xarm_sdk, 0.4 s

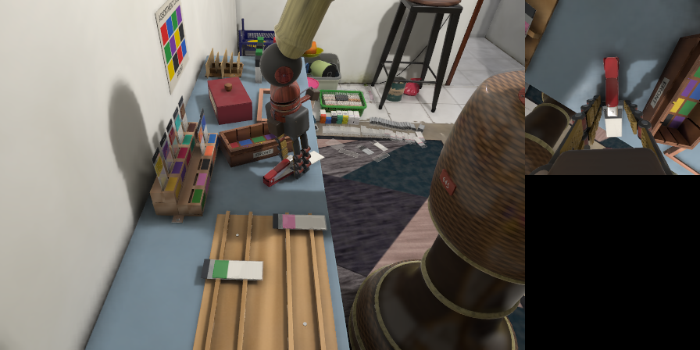R 527 -126 20, -16 -12 -98, 65 -76 -1, 48. Camera 611 536 553, -1 -76 -65, -100 1 0
arm.set_servo_cartesian([526.6, -126.3, 20.3, -179.3, 11.4, 40.7])
arm.set_gripper_position(306)

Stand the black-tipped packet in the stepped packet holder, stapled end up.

arm.set_servo_cartesian([526.8, -126.3, 19.9, -179.6, 11.2, 40.6])
arm.set_gripper_position(250)
